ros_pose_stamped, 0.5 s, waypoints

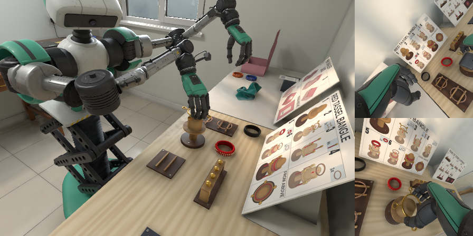R 531 102 142, -1 0 -100, 87 -49 -1, 63, tips 15 8 125, 21 87 126, 4 86 125, -12 81 122, -28 83 109. L 574 334 281, 0 0 -100, -94 35 0, 23, tips 15 -28 124, 21 -66 125, 4 -66 125, -12 -67 122, -27 -69 109. Base. Camera 765 -470 503, -40 73 -55, 86 51 6
right_pose: {position: {x: 0.5314, y: 0.1019, z: 0.1418}, orientation: {x: -0.863, y: -0.506, z: 0.001, w: 0.003}}
right_gripper: {position: 0.0632}
right_thumb: {thumb_x: 0.0151, thumb_y: 0.0079, thumb_z: 0.1247}
right_index: {index_x: 0.0213, index_y: 0.0866, index_z: 0.1256}
right_middle: {middle_x: 0.0038, middle_y: 0.0856, middle_z: 0.1252}
right_ring: {ring_x: -0.0123, ring_y: 0.0814, ring_z: 0.1217}
right_little: {little_x: -0.0278, little_y: 0.0825, little_z: 0.1089}
left_pose: {position: {x: 0.5742, y: 0.3342, z: 0.2807}, orientation: {x: -0.570, y: 0.821, z: 0.001, w: 0.001}}
left_gripper: {position: 0.0231}
left_thumb: {thumb_x: 0.0148, thumb_y: -0.0279, thumb_z: 0.1245}
left_index: {index_x: 0.0209, index_y: -0.0657, index_z: 0.1254}
left_middle: {middle_x: 0.0041, middle_y: -0.0661, middle_z: 0.1249}
left_ring: {ring_x: -0.0124, ring_y: -0.0668, ring_z: 0.1216}
left_little: {little_x: -0.0275, little_y: -0.0685, little_z: 0.1094}
base: {forward: 0.0000, left: 0.0000, turn_left: 0.000}

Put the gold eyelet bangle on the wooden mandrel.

right_pose: {position: {x: 0.5318, y: 0.0993, z: 0.1103}, orientation: {x: -0.861, y: -0.509, z: 0.002, w: 0.003}}
right_gripper: {position: 0.0484}
right_thumb: {thumb_x: 0.0153, thumb_y: 0.0166, thumb_z: 0.1245}
right_index: {index_x: 0.0211, index_y: 0.0811, index_z: 0.1257}
right_middle: {middle_x: 0.0040, middle_y: 0.0818, middle_z: 0.1250}
right_ring: {ring_x: -0.0124, ring_y: 0.0819, ring_z: 0.1216}
right_little: {little_x: -0.0278, little_y: 0.0831, little_z: 0.1089}
left_pose: {position: {x: 0.5742, y: 0.3339, z: 0.2809}, orientation: {x: -0.571, y: 0.821, z: 0.001, w: 0.001}}
left_thumb: {thumb_x: 0.0148, thumb_y: -0.0277, thumb_z: 0.1239}
left_index: {index_x: 0.0209, index_y: -0.0659, index_z: 0.1254}
left_middle: {middle_x: 0.0041, middle_y: -0.0662, middle_z: 0.1249}
left_ring: {ring_x: -0.0124, ring_y: -0.0674, ring_z: 0.1217}
left_little: {little_x: -0.0275, little_y: -0.0692, little_z: 0.1092}
